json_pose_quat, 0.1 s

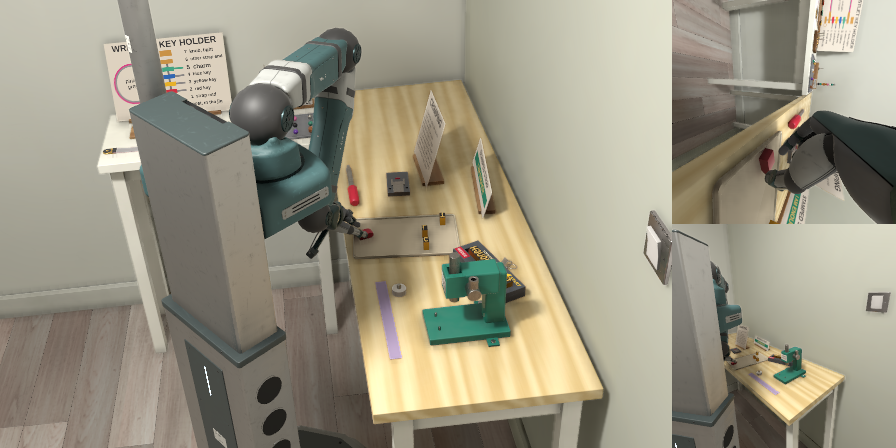R 381 120 36, 68 -27 -68, 37 93 0, 16, tips 16 25 125, 15 69 126, 6 43 74. Base. Camera -763 -1200 1275, 52 64 -57, 74 -67 -7
{"arm": {"position": [0.381, 0.120, 0.036], "rotation": [0.393, 0.172, 0.900, -0.075], "gripper": 0.016, "thumb": [0.016, 0.025, 0.125], "index": [0.015, 0.069, 0.126], "middle": [0.006, 0.043, 0.074]}, "base": [0.000, 0.000, 0.000]}

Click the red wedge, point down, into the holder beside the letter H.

{"arm": {"position": [0.382, 0.122, 0.023], "rotation": [0.400, 0.165, 0.898, -0.073], "gripper": 0.017, "thumb": [0.016, 0.025, 0.124], "index": [0.015, 0.069, 0.125], "middle": [0.006, 0.044, 0.074]}}
